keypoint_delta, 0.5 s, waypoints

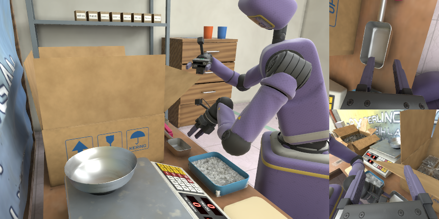R 135 148 978, -34 7 -94, -94 -1 34, 68. L 127 409 896, -57 79 22, 77 43 47, 32. Camera 490, 1 32 95, 100 -2 0

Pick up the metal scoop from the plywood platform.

R500500500501500501501500501 L479515592467496440477472454
